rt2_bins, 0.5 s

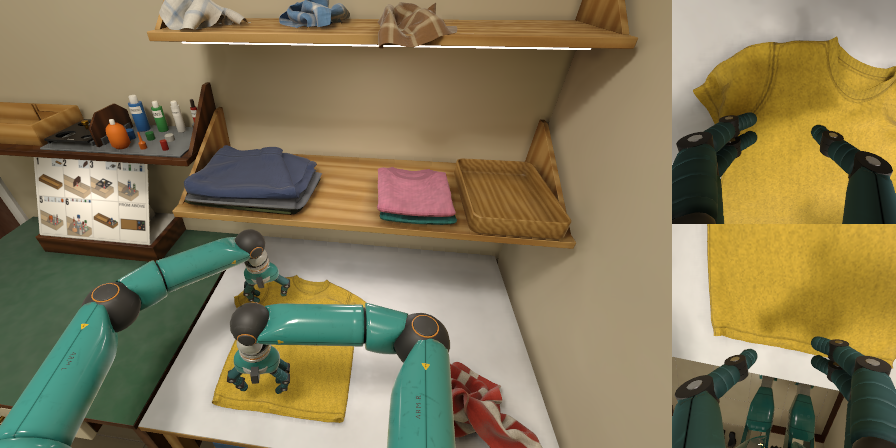R 413 50 862, 4 7 -100, 23 -97 -6, 59, tips 0 -39 145, 12 38 147, -12 38 147. L 687 115 843, 20 -2 -98, 23 -97 7, 60, tips 0 39 146, 12 -38 147, -12 -38 147. Base. Camera 47 -175 1601, 79 11 -60, 14 -99 -1

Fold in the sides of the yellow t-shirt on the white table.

0 91 147 124 140 141 88 135 128 128 128 128 128 128 128 128 128 121 123 125 139 132 89 133 128 128 128 128 128 128 128 128 128 128 128 128
